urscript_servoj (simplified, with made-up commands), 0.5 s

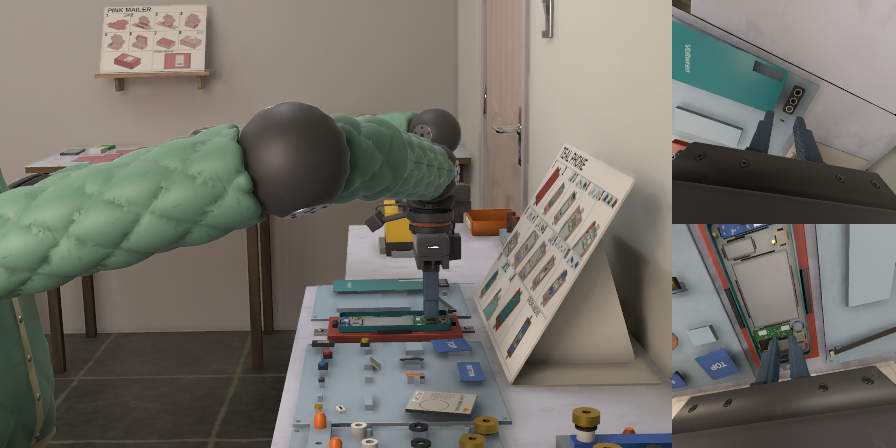R joints 107 -10 -101 79 -71 79 -106, 658 381 857, 0 0 -100, -20 98 0, 13. L joints 128 83 -119 108 98 -94 -43, 639 604 890, 2 -4 -100, 92 38 0, 28. Torso joints 450. Camera 856 -1072 1269, -23 96 -19, 97 23 -3
right: servoj([1.8725, -0.1676, -1.7675, 1.3845, -1.2334, 1.3822, -1.8546])
right: rq_move(224)
left: servoj([2.2288, 1.4467, -2.0792, 1.8822, 1.7102, -1.6481, -0.7537])
left: rq_move(189)
set_torso([0.450])

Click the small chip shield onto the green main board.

right: servoj([1.8670, -0.1673, -1.7726, 1.3865, -1.2389, 1.3763, -1.8522])
right: rq_move(229)
